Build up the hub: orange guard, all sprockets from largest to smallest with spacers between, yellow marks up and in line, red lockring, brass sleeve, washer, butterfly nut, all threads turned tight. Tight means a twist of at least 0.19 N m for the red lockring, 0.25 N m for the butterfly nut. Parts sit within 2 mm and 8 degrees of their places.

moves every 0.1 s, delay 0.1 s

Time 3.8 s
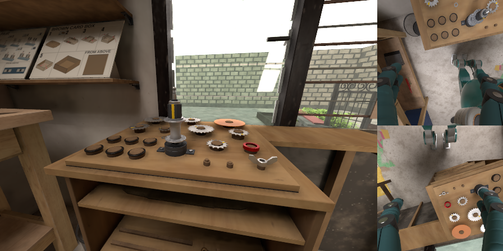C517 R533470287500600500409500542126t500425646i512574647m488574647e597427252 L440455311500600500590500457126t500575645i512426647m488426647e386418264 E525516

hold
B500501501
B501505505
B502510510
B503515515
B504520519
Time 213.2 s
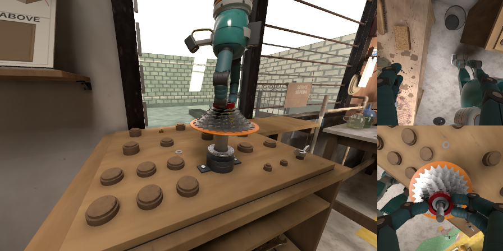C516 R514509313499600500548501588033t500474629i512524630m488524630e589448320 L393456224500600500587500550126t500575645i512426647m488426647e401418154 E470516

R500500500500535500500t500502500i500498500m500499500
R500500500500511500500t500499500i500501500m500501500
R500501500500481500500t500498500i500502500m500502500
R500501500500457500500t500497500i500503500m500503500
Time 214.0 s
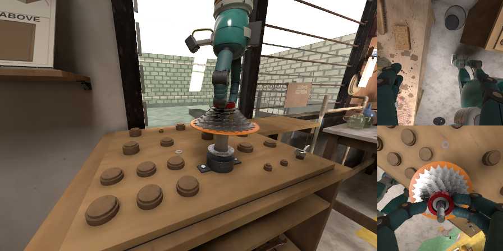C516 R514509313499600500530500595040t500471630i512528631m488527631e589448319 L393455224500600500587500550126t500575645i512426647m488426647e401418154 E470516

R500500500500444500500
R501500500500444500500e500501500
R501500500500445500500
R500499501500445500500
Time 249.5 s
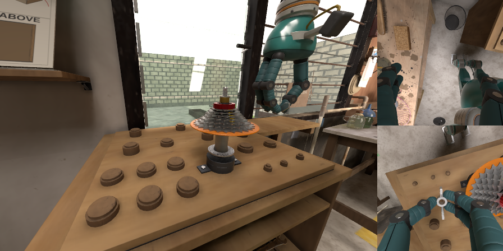C516 R542507318501600500403501475010t500487645i512513647m488514646e613445296 L393456224500600500587500550126t500575645i512426647m488426647e401418154 E470516

R472474497499449500500
R471476496499449500500
R470481496499448500500e471496525
R468491496500449500500e468498525
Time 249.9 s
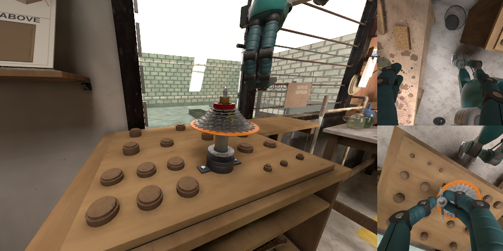C516 R530496316501600499447500415010t500487646i512513647m488514646e603445308 L393456224500600500587500550126t500575645i512426647m488426647e401418153 E470516

R466501496500452500500e468501525
R472506496499461500500e471505521
R481505498499473500500e481503513
R490503499500486501500e491502506
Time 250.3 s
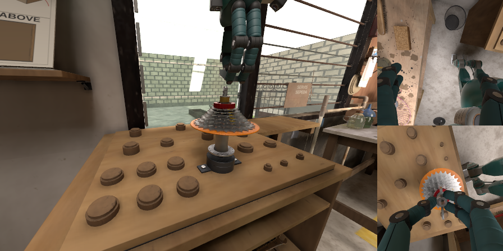C516 R517494315502600499514499401010t500487646i512513647m488514646e589445318 L393456224500600500587500550126t500575645i512426647m488426647e401418154 E470516

hold
hold
hold
hold
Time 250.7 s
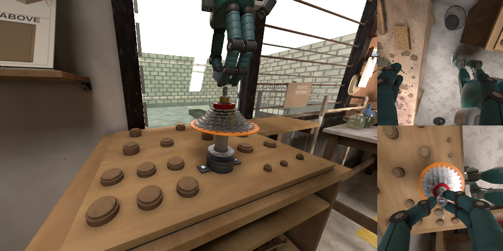C516 R514495314501600499526499403010t500487646i512513647m488514646e587446320 L393456224500600500587500550126t500575645i512426647m488426647e401418153 E470516

R500502500
R500505499500500499500
R500506499
R500506500i500493497
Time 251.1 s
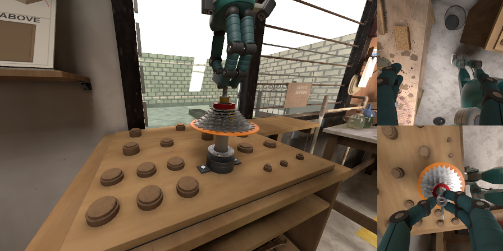C516 R514497314502600499526499403010t500487646i512513647m488514646e587446320 L393456224500600500587500550126t500575645i512426647m488426647e401418154 E470516

R500506500
R500506500
R500506500
hold
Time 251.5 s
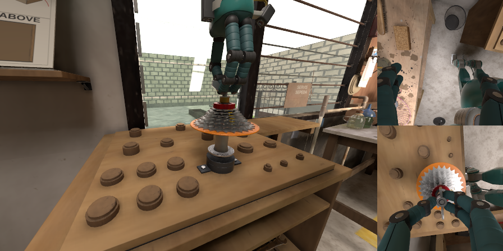C516 R514499314502600499526499403010t500486646i512513646m488514646e587447320 L393456224500600500587500550126t500575645i512426647m488426647e401418153 E470516

R500500500
hold
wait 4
R500500500500504500500
R501500500500524501500t500508497i500492497m500496499
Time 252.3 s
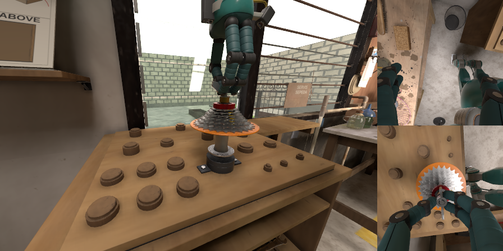C516 R514499314502600499526499403010t500486646i512513646m488514646e587447320 L393456224500600500587500550126t500575645i512426647m488426647e401418154 E470516

R502500500501546502500m500495499
R502500500501556501500i500492497
R501500500501559501500t500506498i500494498
R501500500500559500500t500505498i500496498m500496498e502495497
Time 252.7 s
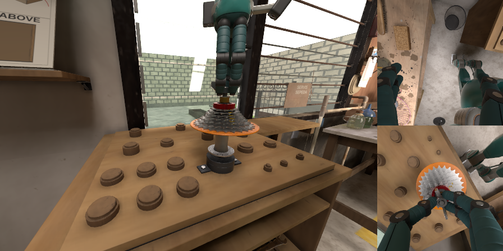C516 R515499314500600500481500402009t500487645i512512646m488514647e589447319 L393456224500600500587500550126t500575645i512426647m488426647e401418153 E470516

R501500499500559500500
R501500499500559500500
R501501499500559500500
R501500499499559500500e501496498
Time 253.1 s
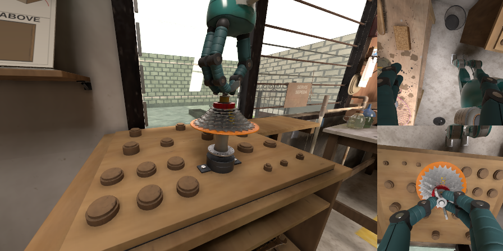C516 R515499314500600500408500461009t500487646i512512646m488515646e589445318 L393456224500600500587500550126t500575645i512426647m488426647e401418154 E470516

R500500499499560500500
R500500499500559500500
R500500499500559500500
R499500499500559500500e500496499
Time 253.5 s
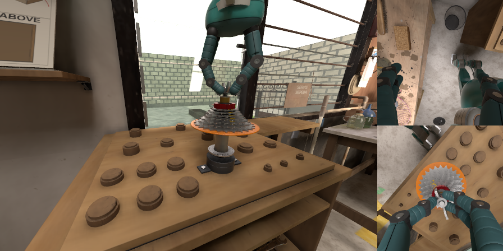C516 R515500313500600500411500546009t500487645i512512645m488515646e589444318 L393456224500600500587500550126t500575645i512426647m488426647e401418153 E470516

R499500499500559500500
R499500499500559500500
R499500499500555500500t500504499i500497499m500496499
R499500500500535500500t500501500i500499500m500499500
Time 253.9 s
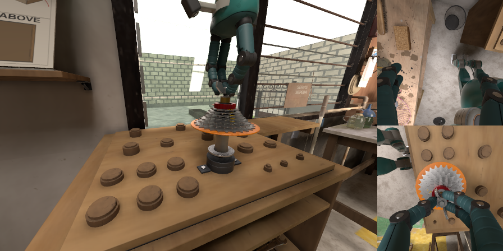C516 R515500313500600500478500598009t500487645i512512645m488515646e589443318 L393456224500600500587500550126t500575645i512426647m488426647e401418153 E470516

R500499501t500499500i500501500m500501500
R500499501500503500500t500498500i500502500m500502500
R500498501t500497500i500504500m500503500
R500498501t500496500i500505500m500504500
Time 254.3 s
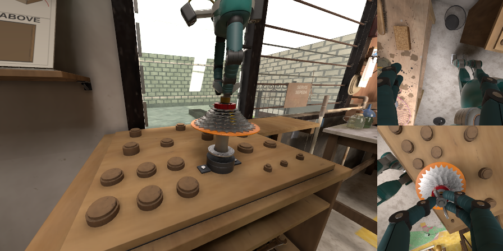C516 R515499313500600500509500600013t500485646i512513646m488516646e589443318 L393456224500600500587500550126t500575645i512426647m488426647e401418153 E470516

Rt500487499i500513500m500512500
R500499501t500482500i500518501m500517500
R499499502t500485500m500513500
R492499506500494500500e493497503
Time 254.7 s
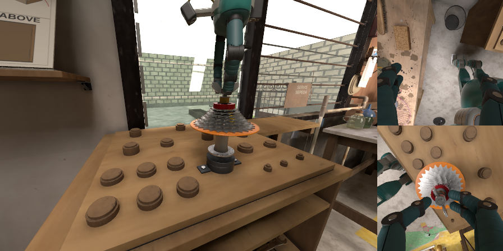C516 R515499313500600500510500600036t500473646i512525646m488527647e589443318 L393456224500600500587500550126t500575645i512426647m488426647e401418153 E470516

R485500510500488500500i500504500m500502500
R484500514500486500500
R488500515500486500500
R492500515500486500500
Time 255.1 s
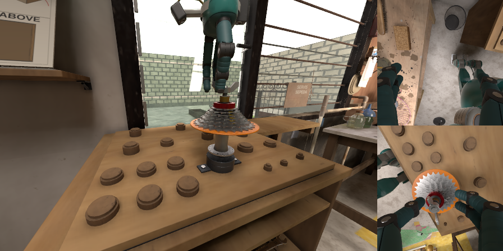C516 R510498317500600500496500600052t500465646i512533647m488534647e584442320 L393456224500600500587500550126t500575645i512426647m488426647e401418154 E470516

R494500514501486500500
R496500514501487500500t500502499
R499500513500487500500t500503499
R503501511500486501500t500505499
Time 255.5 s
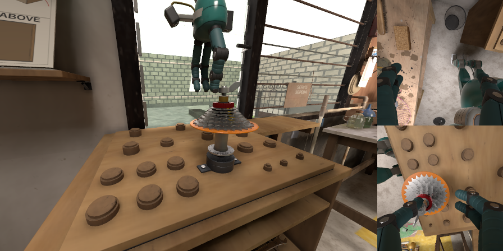C516 R507498323500600500475500597055t500462646i512534647m488534647e581443322 L393456224500600500587500550126t500575645i512426647m488426647e401418154 E470516

R506501509500486501500
R509500506500487500500t500506499
R510500503501487499500
R511500499501486500500t500503500
